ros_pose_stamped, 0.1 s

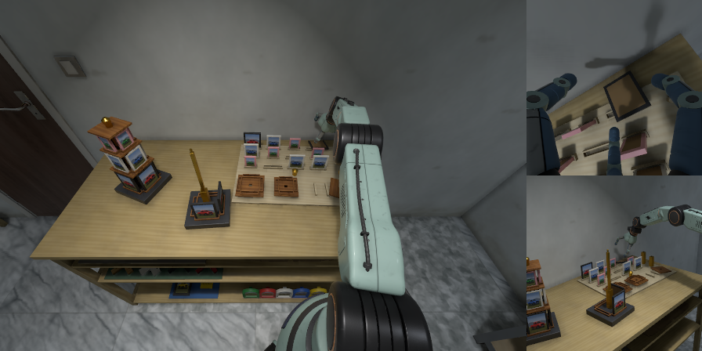R 613 -577 122, 48 -32 -81, -86 2 -52, 112, tips 0 -65 147, 55 32 147, -56 32 147. Base. Head -34 47. Camera 35 166 764, 56 -38 -74, -56 -83 0
pose: {position: {x: 0.6130, y: -0.5772, z: 0.1217}, orientation: {x: -0.634, y: 0.711, z: -0.295, w: 0.078}}
gripper: {position: 0.1125}
thumb: {thumb_x: 0.0000, thumb_y: -0.0646, thumb_z: 0.1470}
index: {index_x: 0.0554, index_y: 0.0320, index_z: 0.1469}
middle: {middle_x: -0.0555, middle_y: 0.0321, middle_z: 0.1468}
base: {forward: 0.0000, left: 0.0000, turn_left: 0.000}
head: {pan: -0.593, tilt: 0.826}

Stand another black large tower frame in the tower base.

pose: {position: {x: 0.6122, y: -0.5773, z: 0.1051}, orientation: {x: -0.523, y: 0.793, z: -0.281, w: 0.135}}
gripper: {position: 0.1130}
thumb: {thumb_x: 0.0000, thumb_y: -0.0648, thumb_z: 0.1470}
index: {index_x: 0.0558, index_y: 0.0322, index_z: 0.1468}
middle: {middle_x: -0.0558, middle_y: 0.0324, middle_z: 0.1468}
